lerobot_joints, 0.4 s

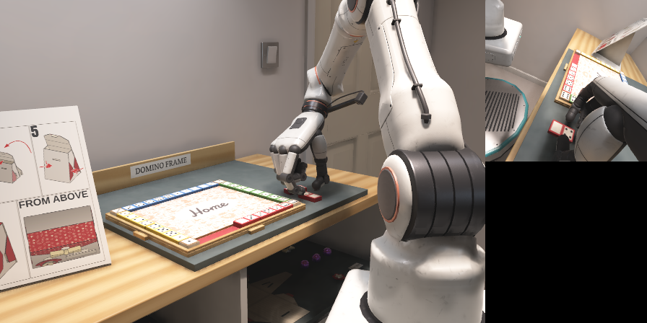R joints 63 33 87 -12 110 -165, 333 -383 28, -17 8 -98, 45 89 0, 16, tips 24 40 155, 24 93 157, 9 62 105, -14 57 94, -30 55 85. Torso joints 449. Base. Camera 50 648 372, 39 -89 -24, -92 -40 -2
{"j1.pos": 62.7, "j2.pos": 32.9, "j3.pos": 87.5, "j4.pos": -12.3, "j5.pos": 110.4, "j6.pos": -164.6, "grip.pos": 12, "thumb_x.pos": 24.4, "thumb_y.pos": 40.2, "thumb_z.pos": 154.9, "index_x.pos": 24.4, "index_y.pos": 93.0, "index_z.pos": 156.8, "middle_x.pos": 9.2, "middle_y.pos": 62.1, "middle_z.pos": 105.1, "ring_x.pos": -13.7, "ring_y.pos": 57.3, "ring_z.pos": 93.7, "little_x.pos": -30.4, "little_y.pos": 55.3, "little_z.pos": 84.7, "t1.pos": 449.3, "forward.pos": 0.0, "left.pos": 0.0, "turn_left.pos": 0.0}

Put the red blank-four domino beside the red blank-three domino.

{"j1.pos": 62.7, "j2.pos": 33.7, "j3.pos": 87.5, "j4.pos": -12.0, "j5.pos": 109.7, "j6.pos": -164.4, "grip.pos": 5, "thumb_x.pos": 24.4, "thumb_y.pos": 45.7, "thumb_z.pos": 155.0, "index_x.pos": 25.7, "index_y.pos": 83.5, "index_z.pos": 156.9, "middle_x.pos": 9.1, "middle_y.pos": 62.2, "middle_z.pos": 105.3, "ring_x.pos": -13.7, "ring_y.pos": 57.4, "ring_z.pos": 93.4, "little_x.pos": -30.0, "little_y.pos": 55.6, "little_z.pos": 84.1, "t1.pos": 449.3, "forward.pos": 0.0, "left.pos": 0.0, "turn_left.pos": 0.0}
